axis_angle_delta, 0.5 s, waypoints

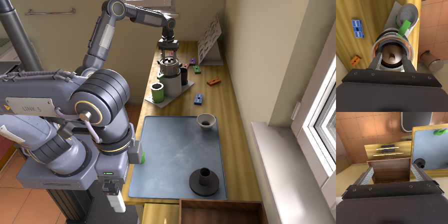R 389 -419 478, 0 0 -100, 0 100 0, 110. L 413 572 240, 0 0 -100, -97 24 0, 57. Base. Camera 519 -694 909, -8 76 -65, 100 7 -5

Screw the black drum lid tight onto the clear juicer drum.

right position: 0.0 0.0 0.0
left position: 0.7 -2.9 4.1; rotation: 0.00 0.01 -1.00 1.5
base: 0.0 0.0 0.0
